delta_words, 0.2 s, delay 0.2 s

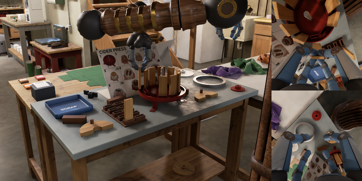R 524 278 1617, 0 100 0, -78 0 -63, 70, tips 0 -45 179, 44 0 179, 0 44 179, -44 0 179. L 14 391 1384, -1 100 -1, 77 0 -64, 13, tips 0 17 176, 14 4 174, -3 -15 175, -15 -3 175. Camera 605, 0 35 94, 100 1 0

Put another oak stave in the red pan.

R right 0 open 1t500500500i500500501m500500501r500500501 L right 34 down 14 away 14 ccw 13 close 13t500489493i486486491m507517490r517514489
